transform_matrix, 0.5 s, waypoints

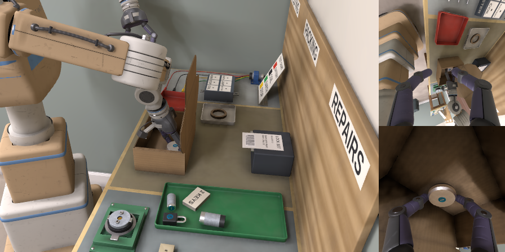R 418 -116 821, 32 12 -94, -36 93 -1, 54, tips 0 -35 146, 0 35 146. L 379 192 1010, 14 -51 -85, 92 -24 30, 40, tips 0 29 146, 0 -28 146. Base. Camera 227 -957 1463, 22 80 -55, 96 -26 1
right matrix: -0.876 -0.361 0.320 0.418 -0.341 0.933 0.119 -0.116 -0.341 -0.005 -0.940 0.821; gripper: 0.054; thumb: 0.000 -0.035 0.146; index: 0.000 0.035 0.146
left matrix: 0.359 0.922 0.143 0.379 0.827 -0.243 -0.506 0.192 -0.432 0.301 -0.850 1.010; gripper: 0.040; thumb: 0.000 0.029 0.146; index: 0.000 -0.028 0.146
base: 0.000 0.000 0.000

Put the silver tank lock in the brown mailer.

right matrix: -0.879 -0.356 0.316 0.418 -0.336 0.934 0.119 -0.116 -0.338 -0.002 -0.941 0.822; gripper: 0.070; thumb: 0.000 -0.044 0.146; index: 0.000 0.043 0.146
left matrix: 0.352 0.924 0.149 0.379 0.831 -0.236 -0.504 0.192 -0.431 0.301 -0.851 1.010; gripper: 0.041
